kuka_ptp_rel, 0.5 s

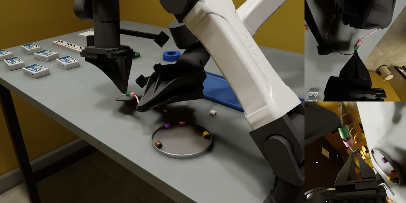R joints 55 53 79 -20 45 -91, 369 295 67, -20 95 -26, -19 -30 -94, 11. L joints 7 44 55 85 98 17, 455 266 71, -6 15 -99, -16 97 16, 0. Camera -32 698 358, 61 -65 -45, -75 -66 -5

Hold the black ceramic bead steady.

R: GRIP(8.7)
